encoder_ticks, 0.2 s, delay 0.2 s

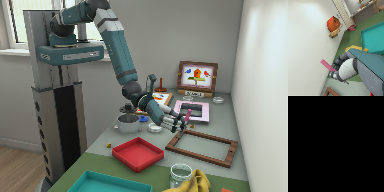R joints 0 71 81 -42 90, 817 36 168, 75 60 -28, 57 -80 -21, 10, tips 15 34 125, 24 58 125, 6 59 125. Torso joints 771. Base. Camera 1226 -539 507, -68 65 -34, 69 72 0
2046,2853,2972,1573,3072,10,15,34,125,24,58,125,6,59,125,771,0,0,2048

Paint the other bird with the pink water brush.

2107,2957,2734,1660,3075,0,16,40,123,23,56,125,6,57,124,771,0,0,2048
